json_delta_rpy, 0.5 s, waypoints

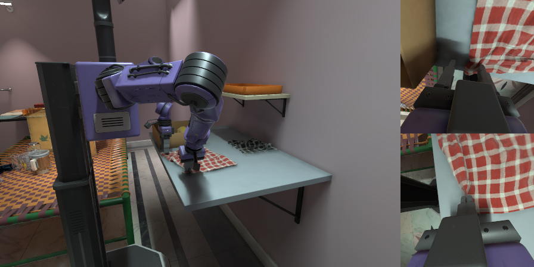R 313 -112 822, 0 54 -84, 100 0 0, 2. L 273 138 829, -3 0 -100, 1 -100 0, 54. Base. Camera 57 -903 1191, 36 90 -26, 93 -37 -1

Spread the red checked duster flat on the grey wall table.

{"right": {"position": {"x": 0.7, "y": -0.7, "z": -2.1}, "rotation": {"roll": -0.1, "pitch": 0.1, "yaw": 0.0}, "grip": 0.02}, "left": {"position": {"x": 76.7, "y": 6.7, "z": 53.1}, "rotation": {"roll": -0.1, "pitch": -3.6, "yaw": 0.1}, "grip": 0.43}}
